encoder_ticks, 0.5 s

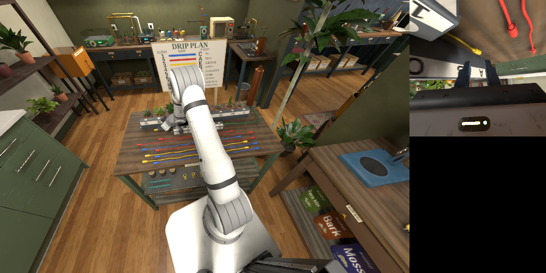R joints 3 47 104 107 34 38, 720 90 60, 57 51 -64, -67 74 0, 26. Torso joints 551. Base. Head -26 49. Camera -7 115 719, 59 -29 -75, -45 -90 0
2077,2583,3226,3261,2437,2476,26,551,0,0,2048,1747,2605

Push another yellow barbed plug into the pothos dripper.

2042,2665,3127,3275,2416,2495,26,551,0,0,2048,1747,2605
